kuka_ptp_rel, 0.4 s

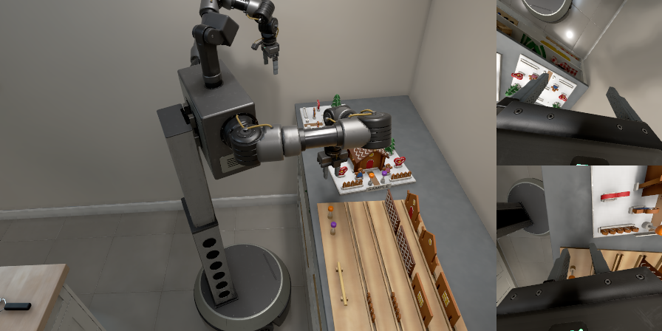R joints 93 23 -114 116 -68 -7 -82, 435 -164 126, 0 0 -100, 99 -11 0, 38. L joints -32 130 24 114 -63 25 139, 442 453 333, 0 0 -100, 0 100 0, 110. Torso joints 908. Base. Camera -168 -1086 1189, 20 71 -67, 93 -35 -10

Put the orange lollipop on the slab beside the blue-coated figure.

L: PTP_REL {A1 -0.02, A2 -0.01, A3 -0.02, A4 -0.05, A5 0.01, A6 0.01, A7 -0.05}
SET_base({forward 0.0, left 0.0, turn_left -11.53})
